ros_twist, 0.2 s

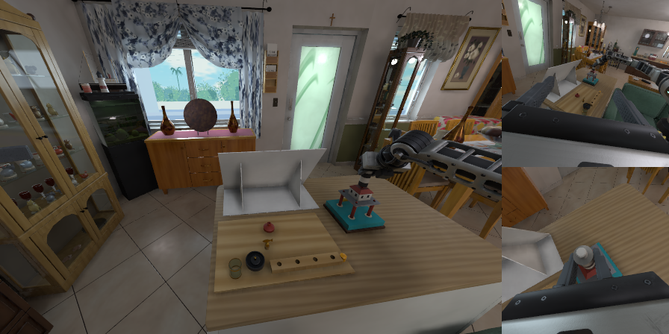R 567 -518 211, 65 -27 -71, -39 -92 0, 29. L 362 253 399, 41 -91 -7, -91 -40 -5, 110. Base. Camera 130 -17 494, 88 -16 -45, -18 -98 0

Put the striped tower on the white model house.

right_twist: {linear: {x: 0.002, y: 0.000, z: -0.021}, angular: {x: 0.00, y: 0.00, z: 0.00}}
right_gripper: {position: 0.020}
left_twist: {linear: {x: 0.000, y: 0.000, z: 0.000}, angular: {x: 0.00, y: 0.00, z: 0.00}}
left_gripper: {position: 0.110}
cmd_vel: {linear: {x: 0.000, y: 0.000}, angular: {z: 0.00}}
